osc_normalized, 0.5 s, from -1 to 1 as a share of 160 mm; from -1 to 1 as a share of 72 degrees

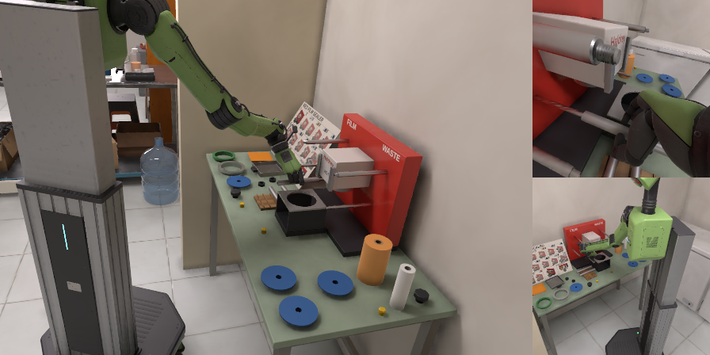R 330 -615 118, 24 -32 -92, -87 -49 -6, 8, tips 18 30 107, 18 62 108, 6 45 63, -10 43 56. Base. Camera -979 -714 775, 88 15 -44, 21 -98 8

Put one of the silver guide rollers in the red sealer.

[0.000, 0.000, 0.000, 0.000, 0.000, 0.000, 0.66, -0.007, -0.023, 0.000, -0.008, 0.036, -0.006, 0.000, -0.004, 0.053, 0.000, -0.015, 0.047, 0.000, 0.000, 0.000]
